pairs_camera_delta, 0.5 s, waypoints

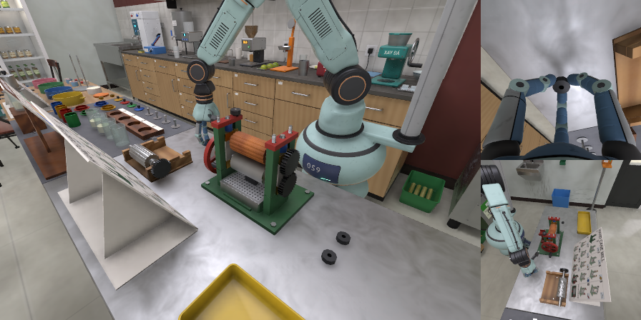R -118 -74 857, 3 86 52, -99 -4 12, 22, tips 0 -17 146, 16 11 146, -17 12 147. Base. Camera 424, -1 -85 -52

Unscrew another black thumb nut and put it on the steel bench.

position x=+0 y=+24 z=+14 rotation rx=+0.2 ry=+5.0 rz=+3.2 grip=-14 thumb thumb_x=+0 thumb_y=+0 thumb_z=+0 index index_x=-1 index_y=+0 index_z=+0 middle middle_x=+1 middle_y=-1 middle_z=+0 | base forward=+0 left=+0 turn_left=+0.0
